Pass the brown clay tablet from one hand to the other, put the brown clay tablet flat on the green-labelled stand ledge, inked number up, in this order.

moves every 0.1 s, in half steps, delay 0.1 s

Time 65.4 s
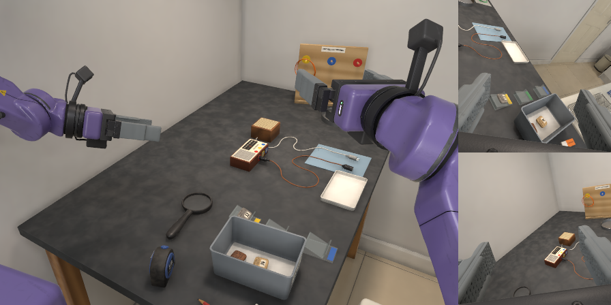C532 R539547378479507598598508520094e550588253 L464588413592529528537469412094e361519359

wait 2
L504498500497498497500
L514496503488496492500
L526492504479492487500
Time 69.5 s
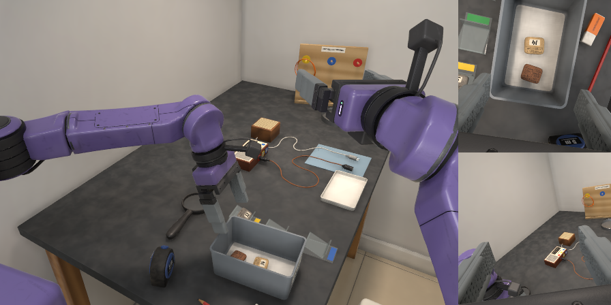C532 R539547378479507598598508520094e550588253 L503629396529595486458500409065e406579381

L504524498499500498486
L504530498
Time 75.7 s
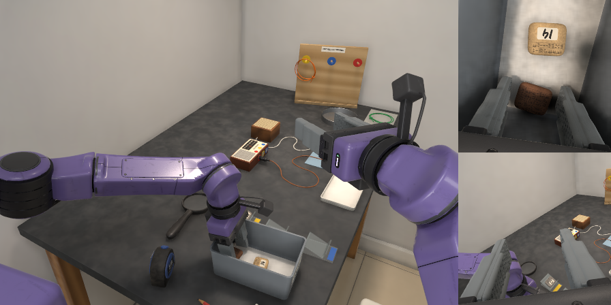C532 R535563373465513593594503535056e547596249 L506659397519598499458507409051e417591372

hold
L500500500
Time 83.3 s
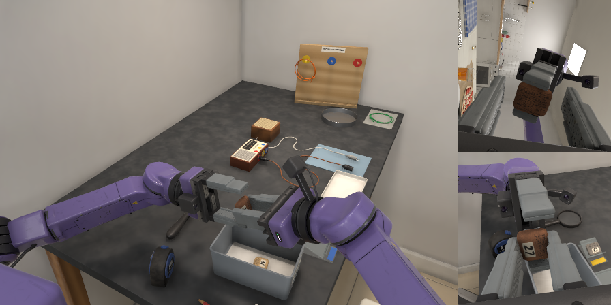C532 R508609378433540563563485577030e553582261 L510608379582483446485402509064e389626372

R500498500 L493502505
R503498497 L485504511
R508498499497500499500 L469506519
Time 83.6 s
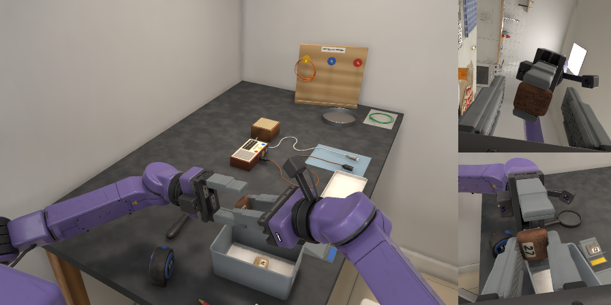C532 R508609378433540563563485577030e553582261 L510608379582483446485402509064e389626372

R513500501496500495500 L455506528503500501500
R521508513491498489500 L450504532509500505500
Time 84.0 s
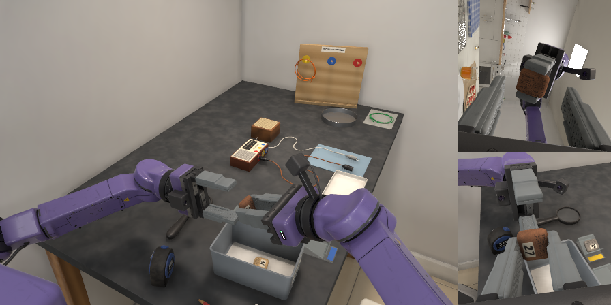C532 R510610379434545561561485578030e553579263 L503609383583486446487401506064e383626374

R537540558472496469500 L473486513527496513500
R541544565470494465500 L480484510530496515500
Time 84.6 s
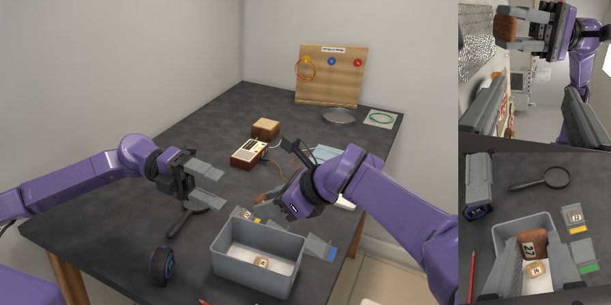C532 R519619392445571545555489583030e552560284 L498605386585506447497401485064e377620380

R542548569468494461500 L486480508532496515500
R544556568468494461500 L488482507528496514500
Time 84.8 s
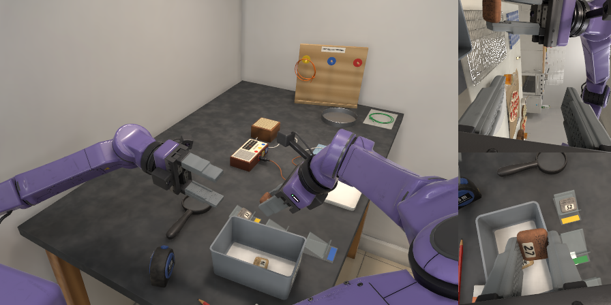C532 R522622398452579538552491585030e549555294 L497604386585514449501403476064e375617383

R546568568468494461500 L489486505523496512500
R547580565468494461500 L493490503515498509500
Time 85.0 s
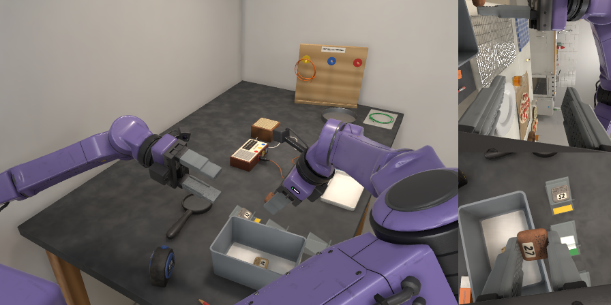C532 R526628404461588528549494587030e542552309 L496602387585522452506406467064e373612386

R548588562469494463500
R542582554473494468500
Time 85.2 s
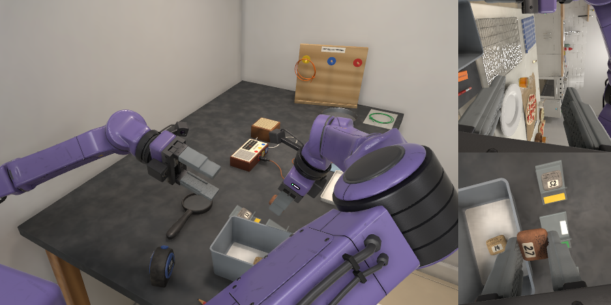C532 R530634409470593520547497588030e537555320 L496602387585525453508407465064e372610386

R533568543478496474500 L500500500502500499500
R521546530486498482500
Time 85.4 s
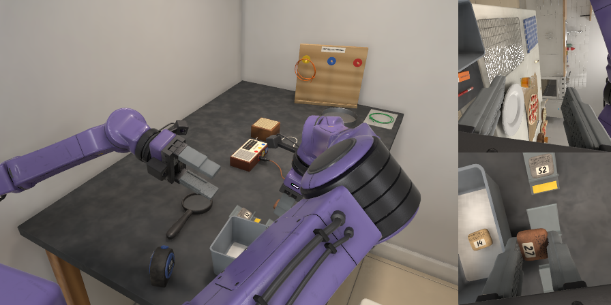C532 R533640413476596513546500589030e532559328 L496602387585525453508407464064e372610387

R513526516
L499498498
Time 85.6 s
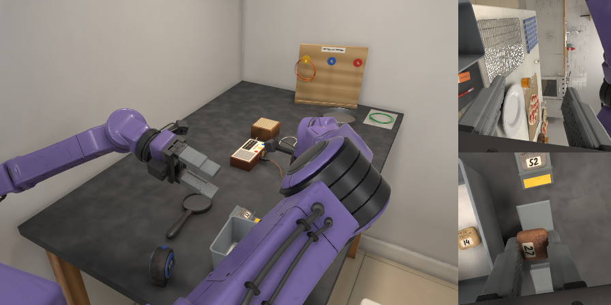C532 R534643414479597510546500589030e530561330 L496602387585525453508407464064e372610386

hold
hold
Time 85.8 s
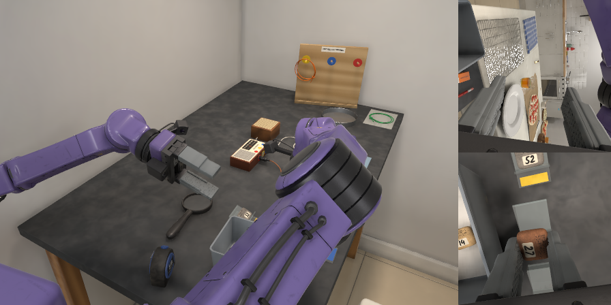C532 R534644415481598509546500589030e529562332 L496602387585525453508407464064e372610386

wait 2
R498508501
R496520502
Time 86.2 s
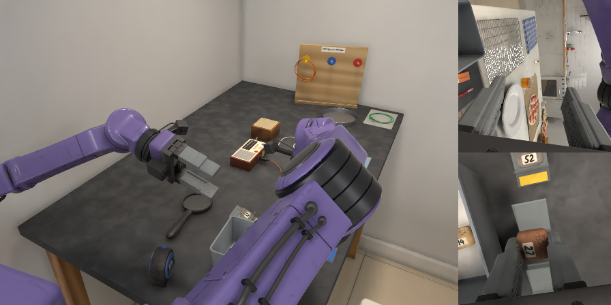C532 R535644415481598509546500589030e529562332 L496602387585525453508407464064e372610386

R493540503499498498500
R489556505
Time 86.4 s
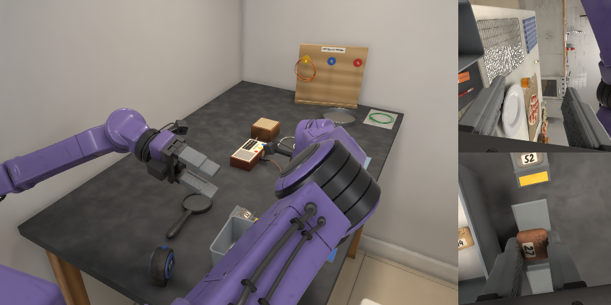C532 R534646415481598509546500589030e529563333 L496602387585525453508407464064e372610386

R485564506
R485564506
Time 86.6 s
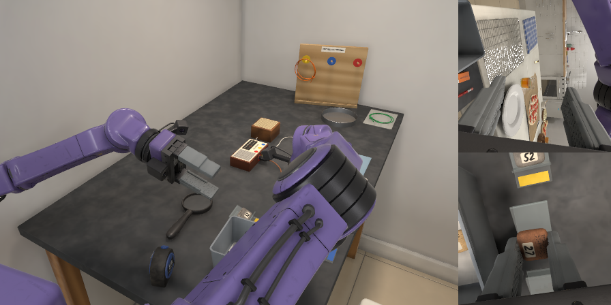C532 R533651415481598509545501589030e528566334 L496602387585525453508407464064e372610386

R487552505
R491540504502500499500
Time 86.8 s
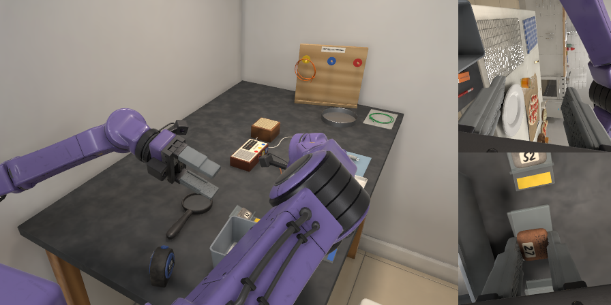C532 R532654416482598509545501589030e528568334 L496602387585525453508407464064e372610386

R493526503
R494516502
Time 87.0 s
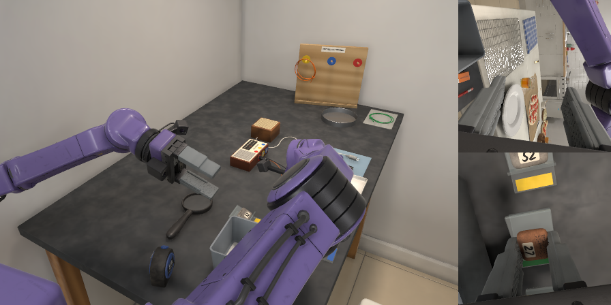C532 R532657416482598509545500589030e527570335 L496602387585525453508407464064e372610386

hold
R498504501
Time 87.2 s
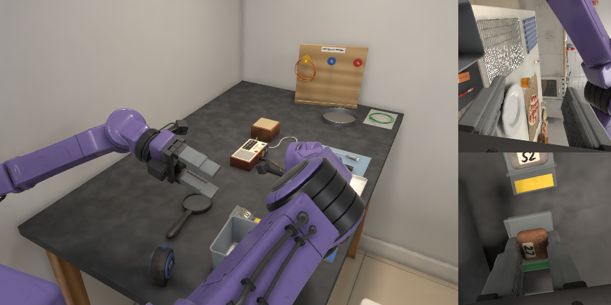C532 R531659416482598509545500589030e527571336 L496602387585525453508407464064e372610386

hold
hold
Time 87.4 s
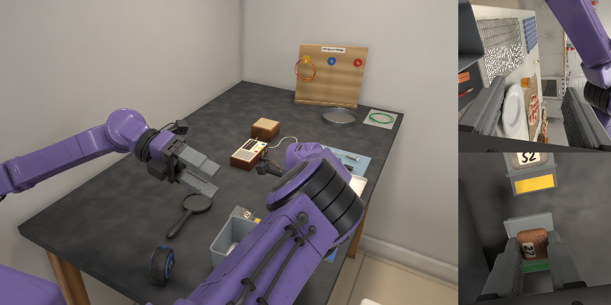C532 R531659416482598509545500589030e527571336 L496602387585525453508407464064e372610386

hold
R500500500500500500510
R500500500500500500506
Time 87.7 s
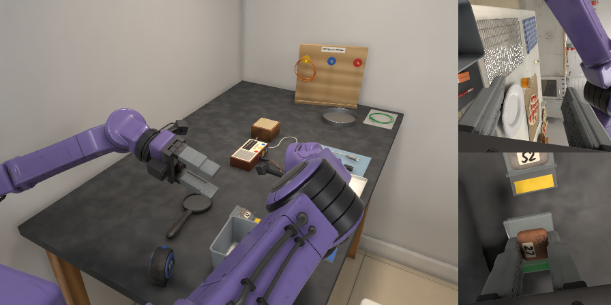C532 R531659416482598509545500589030e527571336 L496602387585525453508407464064e372610386

hold
hold
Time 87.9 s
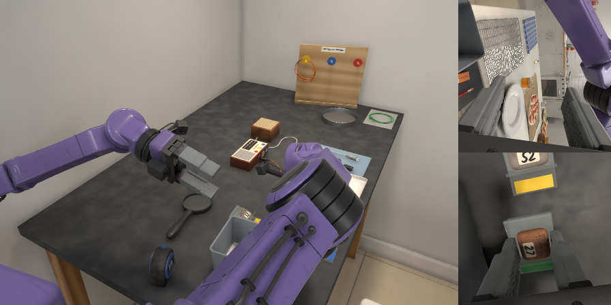C532 R531659416482598509545500589036e527571336 L496602387585525453508407464064e372610386

R502496499
R502492499
R506478498
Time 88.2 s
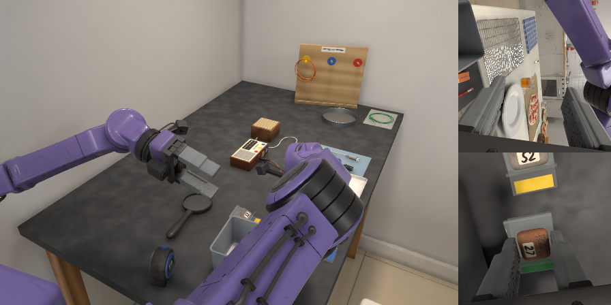C532 R531659416482598509545500589036e527571336 L496602387585525453508407464064e372610386

R510460494
R515438489500500500534e509456481
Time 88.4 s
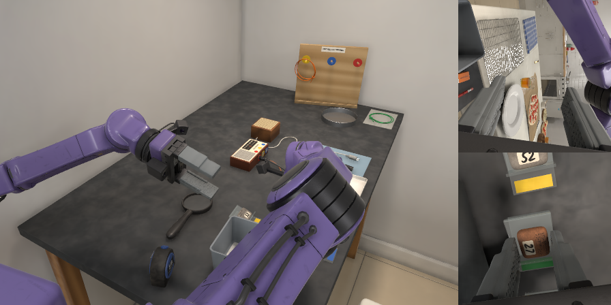C532 R532657416482598509545500589036e528570335 L496602387585525453508407464064e372610386

R518416481500502500500e514440472
R515402468503508501500e523420456
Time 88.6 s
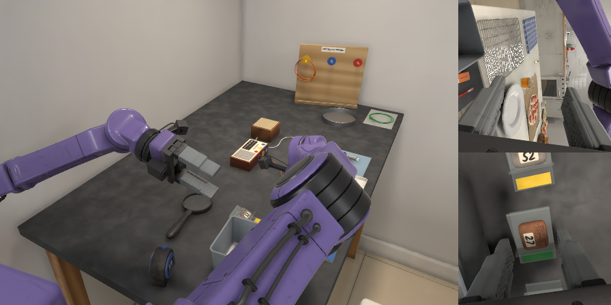C532 R533653416482598510545500589065e528568334 L496602387585525453508407464064e372610386

R503396451505516502500
R490400435508524503500
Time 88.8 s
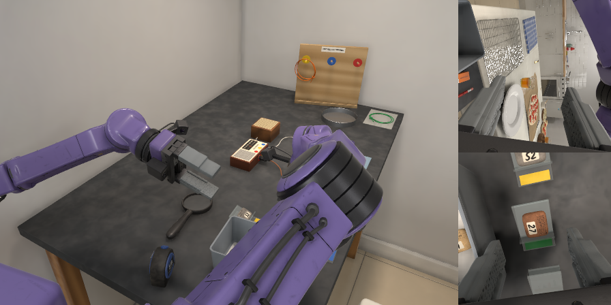C532 R534644413482598511548499588070e531559329 L496602387585525453508407464064e372610386

R477408425510530504500
R471424425509530505500
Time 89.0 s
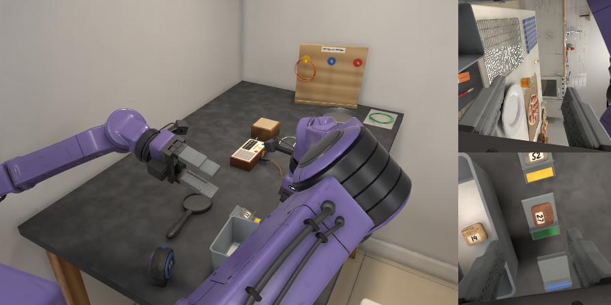C532 R534638409482597514552497585070e532555326 L496602387585525453508407464064e372610386

R472442438507526506500
R479462455504518505500
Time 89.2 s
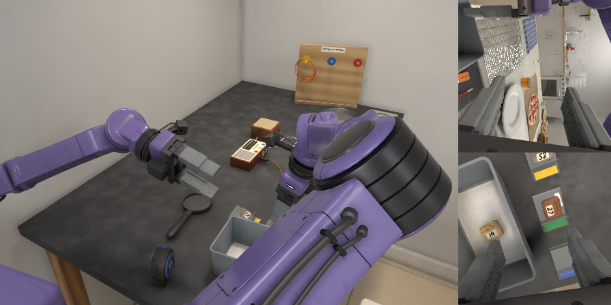C532 R531632403483597519559495581070e535548317 L496602387585525453508407464064e372610386

R487480475
hold
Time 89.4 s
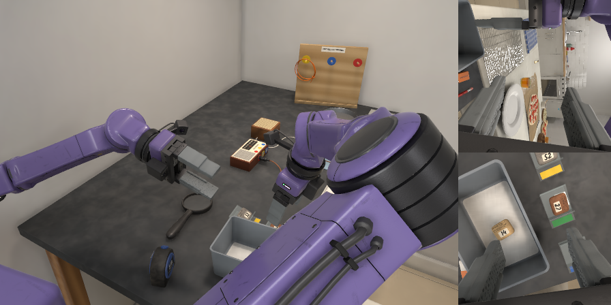C532 R530629400482596521563495578070e537544312 L495602387585525453508407464064e372610386

hold
R499498498500502500500
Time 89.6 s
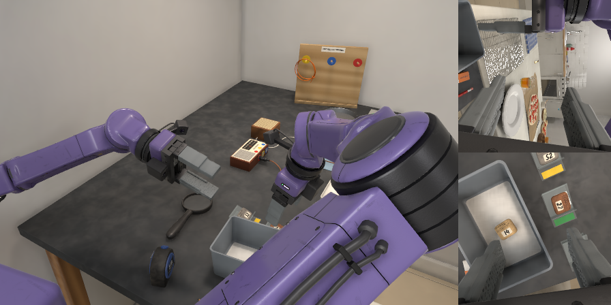C532 R529628399482596521564495577070e537543310 L496602387585525453508407464064e372610386

hold
hold
hold
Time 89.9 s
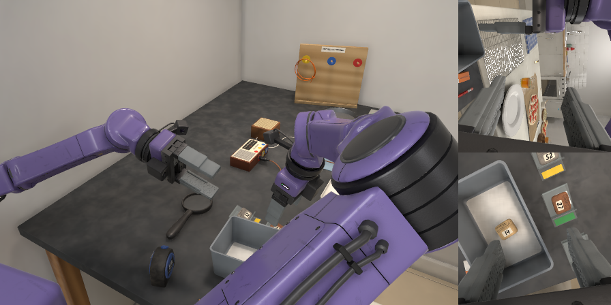C532 R529628399482596521564495577070e537543310 L496602387585525453508407464064e372610386

hold
hold
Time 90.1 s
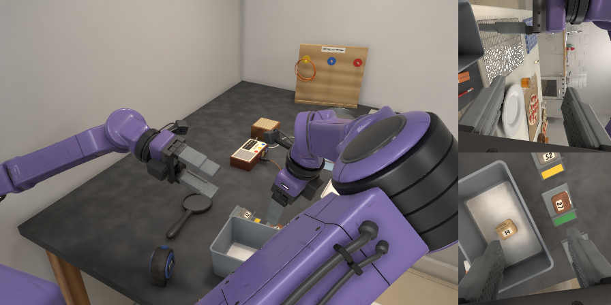C532 R529628399482596521564495577070e537543310 L496602387585525453508407464064e372610386

hold
hold
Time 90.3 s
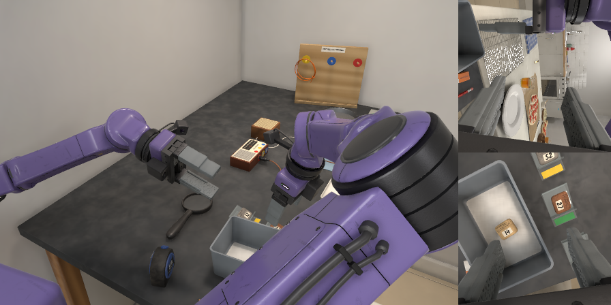C532 R529628399482596521564495576070e537543310 L496602387585525453508407464064e372610386

hold
hold
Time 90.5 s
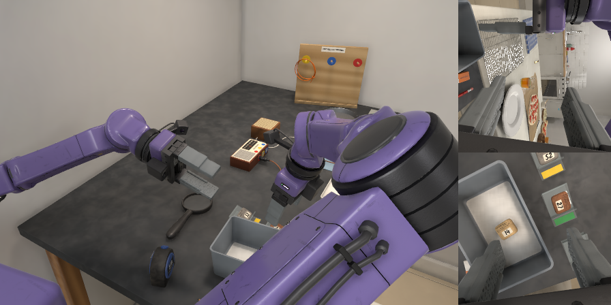C532 R529628399482596521564495577070e537543310 L496602387585525453508407464064e372610386

hold
hold
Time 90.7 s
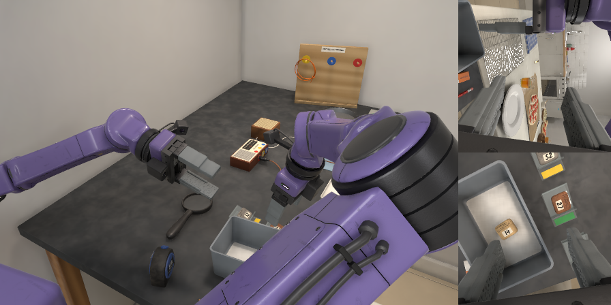C532 R529628399482596521564495577070e537543310 L496602387585525453508407464064e372610386

done
